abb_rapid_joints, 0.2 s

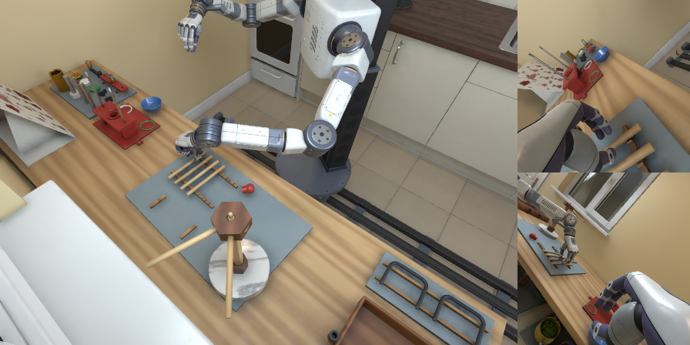R joints 46 45 -27 103 91 -59 -28, 585 -152 209, 28 41 -87, 41 76 50, 20, tips 15 29 124, 24 64 126, 6 64 125, -10 40 66, -21 39 60. L joints 56 47 -48 73 89 -64 -48, 660 295 57, 14 -2 -99, -53 84 -9, 19, tips 15 -30 124, 24 -64 125, 6 -64 125, -10 -40 66, -22 -39 59. Torso joints 607. Base. Camera 613 1040 850, -16 -60 -78, -97 25 0
T_ROB_R: MoveAbsJ [45.9,45.2,-27.2,103.3,90.8,-59.2,-28.1], vmax, fine, tool0;
T_ROB_R: g_MoveTo 20.1;
T_ROB_R: Set_thumb [15.0,29.0,124.2];
T_ROB_R: Set_index [23.7,64.1,125.5];
T_ROB_R: Set_middle [6.3,64.1,125.2];
T_ROB_R: Set_ring [-9.8,40.5,65.9];
T_ROB_R: Set_little [-21.0,39.3,59.5];
T_ROB_L: MoveAbsJ [56.4,47.1,-47.5,73.3,89.2,-63.7,-47.9], vmax, fine, tool0;
T_ROB_L: g_MoveTo 19.0;
T_ROB_L: Set_thumb [15.1,-29.8,124.4];
T_ROB_L: Set_index [23.6,-63.6,125.1];
T_ROB_L: Set_middle [6.5,-64.1,125.4];
T_ROB_L: Set_ring [-9.9,-40.2,66.0];
T_ROB_L: Set_little [-21.6,-39.4,59.2];
Set_torso [607.1];
Set_base [0.0,0.0,0.0];

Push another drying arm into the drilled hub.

T_ROB_R: g_MoveTo 20.2;
T_ROB_R: Set_thumb [14.5,28.1,124.6];
T_ROB_R: Set_index [23.8,64.0,125.5];
T_ROB_R: Set_middle [6.3,63.9,125.2];
T_ROB_R: Set_ring [-9.8,40.8,65.1];
T_ROB_R: Set_little [-20.7,39.3,59.7];
T_ROB_L: MoveAbsJ [55.1,46.3,-47.5,71.7,89.1,-62.4,-49.5], vmax, fine, tool0;
T_ROB_L: g_MoveTo 19.1;
T_ROB_L: Set_thumb [15.2,-29.8,124.4];
T_ROB_L: Set_index [23.6,-63.8,125.1];
T_ROB_L: Set_middle [6.5,-63.4,125.5];
T_ROB_L: Set_ring [-9.8,-40.5,66.5];
T_ROB_L: Set_little [-20.8,-39.5,58.9];
Set_base [0.1,0.0,0.0];
